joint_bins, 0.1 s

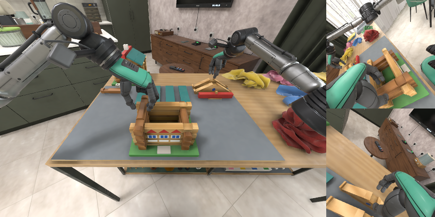R joints 101 29 -67 43 65 -66 13, 776 -282 105, 0 1 -100, 100 0 0, 33, tips 14 22 124, 24 71 126, 7 71 125, -10 40 66, -21 39 60. L joints 88 44 -52 111 102 -87 -22, 450 68 155, 0 3 -100, -5 100 3, 31, tips 15 -24 124, 24 -70 126, 7 -69 125, -10 -42 59, -22 -40 54. Torso joints 154. Base. Head 0 29. Camera 198 0 377, 73 0 -68, 0 -100 0

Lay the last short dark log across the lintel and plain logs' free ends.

129 128 128 128 128 128 128 88 128 128 128 128 128 128 128 128 128 128 128 128 128 128 128 132 131 127 123 124 129 135 85 128 128 128 128 128 128 128 128 128 128 128 128 128 128 128 127 128 128 128 128 128
